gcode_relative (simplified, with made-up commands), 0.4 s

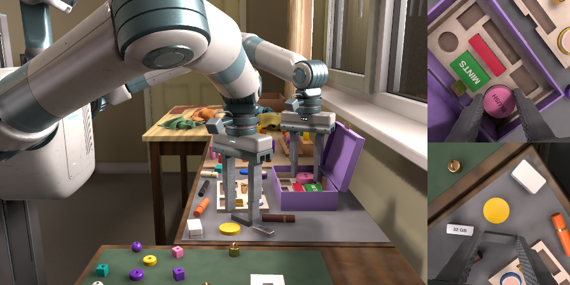R 515 -161 763, 0 0 -100, -67 74 0, 58. L 696 43 770, 0 0 -100, -85 53 0, 49. Base. Camera 466 -917 1091, -1 97 -23, 100 1 -2

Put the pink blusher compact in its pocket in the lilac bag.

T1 G91 G1 X1.2 Y0.7 Z-5.3
T2 G91 G1 X0.3 Y0.0 Z-3.4 A0.0 B0.0 C0.0 S44.7
